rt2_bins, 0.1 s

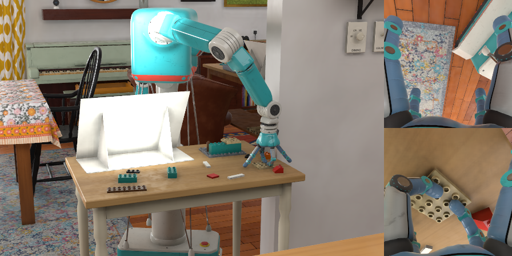R 435 -412 746, 0 -1 -100, 40 -92 1, 15, tips 0 -17 111, 92 0 112, 0 12 111, -90 0 114. L -131 349 476, 7 -3 -100, 97 -22 8, 126, tips 0 73 123, 73 0 123, 0 -73 123, -73 0 123. Base. Camera 338 -2334 1339, -9 97 -23, 100 10 0

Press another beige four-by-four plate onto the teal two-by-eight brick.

0 128 128 131 128 128 128 254 128 128 128 127 128 129 128 128 128 129 128 129 128 128 128 128 128 128 0 128 128 128 128 128 128 128 128 128 128 128 128 128 128 128
